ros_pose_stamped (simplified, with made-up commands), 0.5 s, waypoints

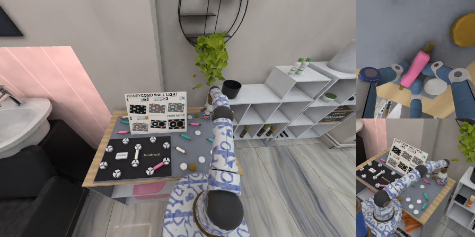R 692 -155 28, 1 -1 -100, 100 1 1, 21, tips 0 -20 146, 15 10 145, -15 10 145. Base. Head -4 47. Camera 20 145 748, 68 -5 -73, -7 -100 0
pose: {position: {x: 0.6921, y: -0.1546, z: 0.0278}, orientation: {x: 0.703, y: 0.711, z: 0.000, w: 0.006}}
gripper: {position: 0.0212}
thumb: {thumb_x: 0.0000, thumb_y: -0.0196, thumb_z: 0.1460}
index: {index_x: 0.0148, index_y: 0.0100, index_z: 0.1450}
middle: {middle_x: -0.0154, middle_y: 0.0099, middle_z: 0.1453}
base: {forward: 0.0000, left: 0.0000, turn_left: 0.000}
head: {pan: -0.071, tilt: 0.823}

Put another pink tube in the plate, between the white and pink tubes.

pose: {position: {x: 0.6828, y: -0.1469, z: 0.0626}, orientation: {x: 0.703, y: 0.711, z: 0.000, w: 0.006}}
gripper: {position: 0.0066}
thumb: {thumb_x: 0.0000, thumb_y: -0.0134, thumb_z: 0.1433}
index: {index_x: 0.0118, index_y: 0.0049, index_z: 0.1440}
middle: {middle_x: -0.0124, middle_y: 0.0057, middle_z: 0.1438}
base: {forward: -0.0001, left: 0.0000, turn_left: 0.000}
head: {pan: -0.073, tilt: 0.823}
